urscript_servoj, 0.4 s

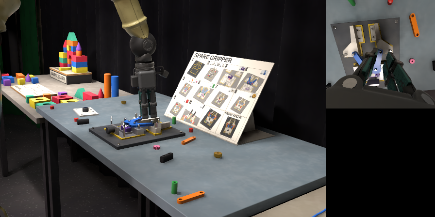R joints 145 -11 -1 123 21 -19 14, 629 -180 87, 8 -4 -100, -47 -88 -1, 25. Torso joints 616. Base. Camera -122 -1125 408, 63 73 -25, 76 -65 2
servoj([2.5366, -0.1885, -0.0095, 2.1466, 0.3665, -0.3233, 0.2474])
rq_move(199)
set_torso([0.616])
set_base([0.000, 0.000, 0.0000])

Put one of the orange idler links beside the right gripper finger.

servoj([2.5112, -0.1877, -0.1936, 2.0326, 0.4719, -0.5232, 0.4603])
rq_move(108)
set_base([0.000, 0.000, -0.0001])
